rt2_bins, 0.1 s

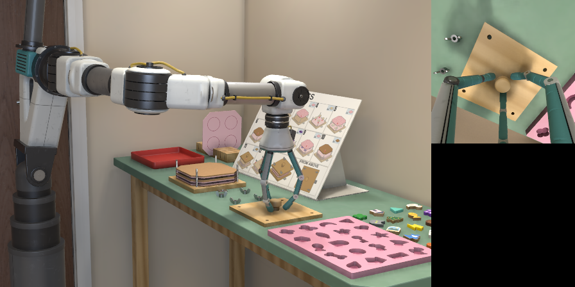R 470 -560 21, 0 0 -100, -1 -100 0, 36, tips 0 -25 199, 21 12 199, -21 12 199. Base. Camera -489 -1997 518, 47 86 -19, 88 -48 0

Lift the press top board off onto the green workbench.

0 128 128 128 128 128 128 174 128 127 128 129 128 128 127 129 128 128 128 128
